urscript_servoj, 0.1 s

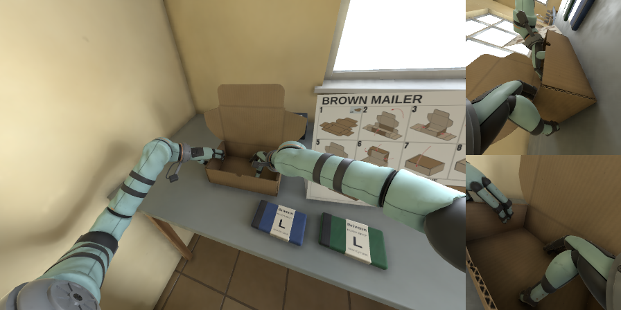R joints 103 10 -89 55 90 -31 64, 590 224 15, -17 44 -88, 88 46 7, 81, tips 14 -8 102, 18 88 105, 3 90 105. L joints 21 50 15 106 100 -73 -36, 556 362 47, 52 -2 -85, -48 82 -31, 40, tips 12 -13 105, 17 -65 105, 4 -66 105. Torso joints 143. Base. Head 29 28. Camera 207 44 460, 63 42 -65, 46 -88 -12
servoj([1.8030, 0.1744, -1.5602, 0.9643, 1.5718, -0.5493, 1.1187]) # right
rq_move(0) # right
set_thumb([0.014, -0.008, 0.102]) # right
set_index([0.018, 0.088, 0.105]) # right
set_middle([0.003, 0.090, 0.105]) # right
servoj([0.3711, 0.8788, 0.2697, 1.8418, 1.7401, -1.2794, -0.6236]) # left
rq_move(130) # left
set_thumb([0.012, -0.013, 0.105]) # left
set_index([0.017, -0.065, 0.105]) # left
set_middle([0.004, -0.066, 0.105]) # left
set_torso([0.143])
set_base([0.000, 0.000, 0.0000])
set_head([0.4992, 0.4804])

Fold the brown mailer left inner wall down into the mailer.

servoj([1.8032, 0.1685, -1.5351, 0.9480, 1.6548, -0.6168, 1.0791]) # right
rq_move(17) # right
set_thumb([0.009, -0.006, 0.102]) # right
set_index([0.018, 0.089, 0.104]) # right
set_middle([-0.003, 0.076, 0.108]) # right
servoj([0.3748, 0.8802, 0.2692, 1.8390, 1.7415, -1.2802, -0.6234]) # left
set_thumb([0.013, -0.013, 0.105]) # left
set_middle([0.004, -0.065, 0.105]) # left
set_torso([0.142])
set_base([0.000, 0.000, 0.0002])
